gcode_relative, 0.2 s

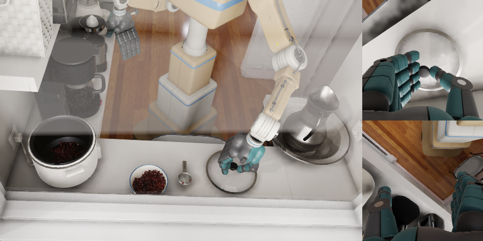R 305 -241 43, 0 0 -100, 0 100 0, 156, tips 0 -96 181, 43 93 184, 14 93 184, -14 93 184, -43 93 184. L 421 627 65, 6 -16 -99, -38 91 -17, 22, tips 0 30 180, 43 -18 183, 14 -18 183, -14 -18 183, -43 -18 183. Camera 1168 918 1166, -51 -40 -76, -72 69 12

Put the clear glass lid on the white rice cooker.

T2 G91 G1 X0.1 Y0.3 Z12.7 A0.0 B0.0 C0.0 S7.4
